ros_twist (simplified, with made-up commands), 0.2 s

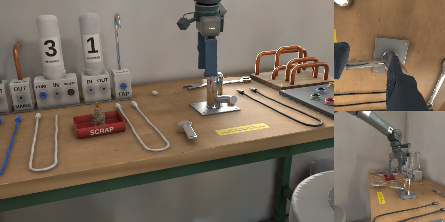R 496 205 151, 17 -2 -99, 98 -5 17, 62. Camera -399 479 360, 92 -16 -35, -19 -98 -3

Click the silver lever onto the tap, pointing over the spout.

twist: {linear: {x: -0.151, y: 0.158, z: -0.047}, angular: {x: -0.38, y: -0.28, z: 2.00}}
gripper: {position: 0.062}
